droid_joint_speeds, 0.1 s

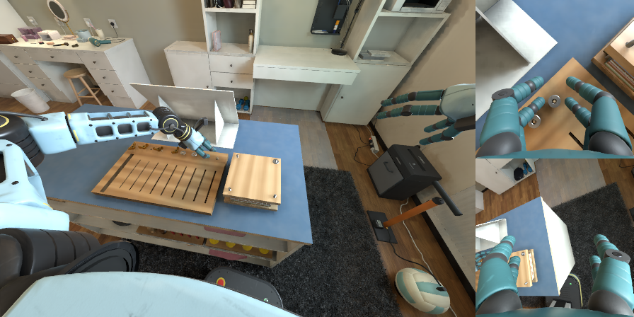R joints 101 68 -76 101 -85 77 -46, 554 -283 1092, 51 27 -82, -7 -93 -35, 112, tips 19 -66 131, 19 66 131, -19 66 131, -19 -66 131. L joints 103 70 -120 105 -87 41 -96, 532 278 847, 39 -31 -87, -62 -79 0, 32, tips 18 24 131, 19 -24 131, -19 -24 131, -19 24 131. Torso joints 630. Base. Head 17 50. Camera 127 22 1331, 62 19 -76, 29 -96 0

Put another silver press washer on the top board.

[0.02, -0.01, 0.01, -0.01, 0.01, 0.02, 0.00, 0.00, 0.000, 0.000, 0.000, 0.000, 0.000, 0.000, 0.000, 0.000, 0.000, 0.000, 0.000, 0.000, 0.16, -0.08, -0.30, -0.04, 0.06, -0.18, -0.01, 0.73, 0.000, -0.025, 0.000, 0.000, 0.025, 0.000, 0.000, 0.026, 0.000, 0.000, -0.030, -0.001, -0.008, 0.000, 0.000, 0.00, 0.00, 0.00]
